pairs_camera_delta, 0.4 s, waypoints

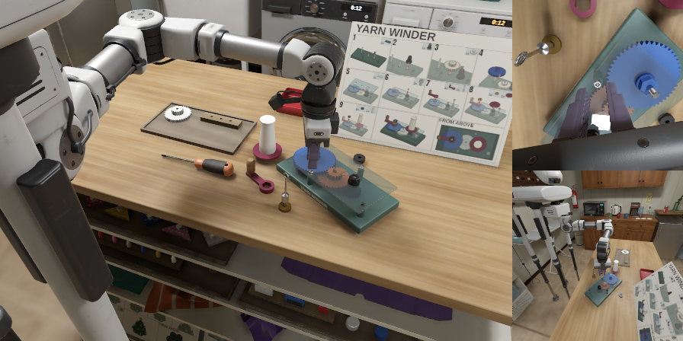R 123 -25 891, 1 77 64, 4 -64 77, 21. Base. Camera 1470, -1 -77 -64

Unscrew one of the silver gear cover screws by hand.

position x=+1 y=+20 z=+16 rotation rx=+0.5 ry=+0.1 rz=-0.1 grip=-3 | base forward=+0 left=+0 turn_left=+0.0
